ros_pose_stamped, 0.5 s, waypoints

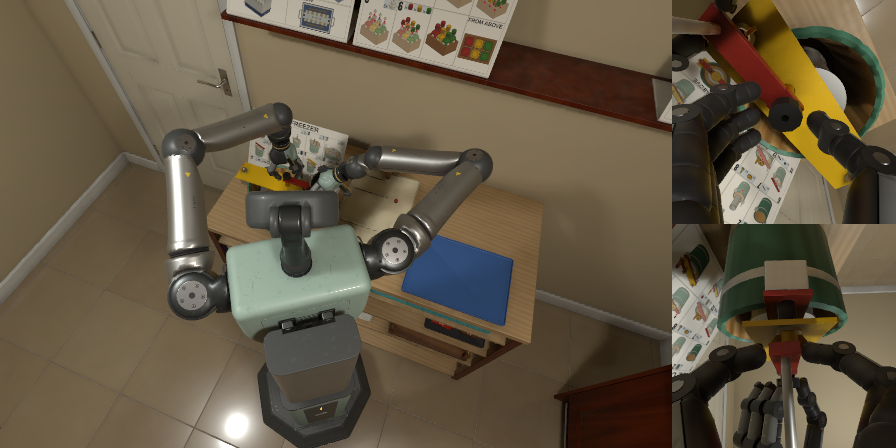R 508 -118 249, 34 61 -71, -87 49 0, 26, tips 0 -23 129, 23 102 129, 0 21 130, -23 102 129. L 553 -42 292, 1 -3 -100, -25 97 -3, 39, tips 0 29 145, 23 -27 146, 0 -27 146, -23 -27 146. Base. Camera -310 22 1327, 51 -15 -85, -24 -97 3
right_pose: {position: {x: 0.5081, y: -0.1175, z: 0.2492}, orientation: {x: -0.466, y: 0.800, z: 0.192, w: 0.326}}
right_gripper: {position: 0.0260}
right_thumb: {thumb_x: 0.0000, thumb_y: -0.0229, thumb_z: 0.1294}
right_index: {index_x: 0.0230, index_y: 0.1024, index_z: 0.1290}
right_middle: {middle_x: 0.0000, middle_y: 0.0209, middle_z: 0.1303}
right_ring: {ring_x: -0.0230, ring_y: 0.1024, ring_z: 0.1290}
left_pose: {position: {x: 0.5532, y: -0.0425, z: 0.2923}, orientation: {x: -0.124, y: 0.992, z: -0.016, w: 0.005}}
left_gripper: {position: 0.0385}
left_thumb: {thumb_x: 0.0000, thumb_y: 0.0288, thumb_z: 0.1447}
left_index: {index_x: 0.0230, index_y: -0.0272, index_z: 0.1464}
left_middle: {middle_x: 0.0000, middle_y: -0.0275, middle_z: 0.1460}
left_ring: {ring_x: -0.0230, ring_y: -0.0269, ring_z: 0.1464}
base: {forward: 0.0000, left: 0.0000, turn_left: 0.000}

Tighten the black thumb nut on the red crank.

right_pose: {position: {x: 0.5082, y: -0.1175, z: 0.2491}, orientation: {x: -0.466, y: 0.800, z: 0.192, w: 0.326}}
right_gripper: {position: 0.0256}
right_thumb: {thumb_x: 0.0000, thumb_y: -0.0223, thumb_z: 0.1284}
right_index: {index_x: 0.0230, index_y: 0.1026, index_z: 0.1296}
right_middle: {middle_x: 0.0000, middle_y: 0.0209, middle_z: 0.1302}
right_ring: {ring_x: -0.0230, ring_y: 0.1026, ring_z: 0.1296}
left_pose: {position: {x: 0.5539, y: -0.0418, z: 0.2916}, orientation: {x: -0.621, y: 0.783, z: -0.014, w: 0.009}}
left_gripper: {position: 0.0387}
left_thumb: {thumb_x: 0.0000, thumb_y: 0.0291, thumb_z: 0.1446}
left_index: {index_x: 0.0230, index_y: -0.0273, index_z: 0.1464}
left_middle: {middle_x: 0.0000, middle_y: -0.0276, middle_z: 0.1460}
left_ring: {ring_x: -0.0230, ring_y: -0.0262, ring_z: 0.1463}
base: {forward: 0.0000, left: -0.0001, turn_left: 0.000}
